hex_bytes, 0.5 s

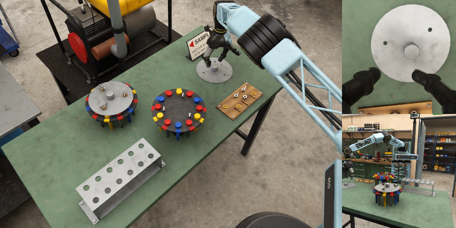R 223 933 1026, 0 100 -1, 85 0 53, 51, tips 0 -43 176, 30 121 160, 0 32 178, -30 123 159. Base. Camera 1036, 0 80 59, 100 0 0

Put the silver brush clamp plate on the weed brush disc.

8F69388B28038077C1AE58008217FD8008048018007FD7FD80080180A800800800
